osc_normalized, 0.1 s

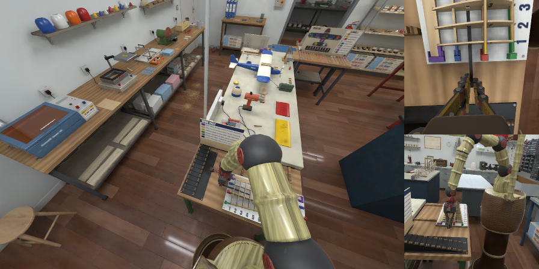R 398 329 46, 0 0 -100, -96 -27 0, 7. Base. Camera 39 241 1040, 51 36 -78, 58 -82 0

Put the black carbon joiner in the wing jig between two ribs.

[0.010, -0.032, 0.000, 0.000, 0.000, 0.000, 1.00, 0.000, 0.000, 0.000]
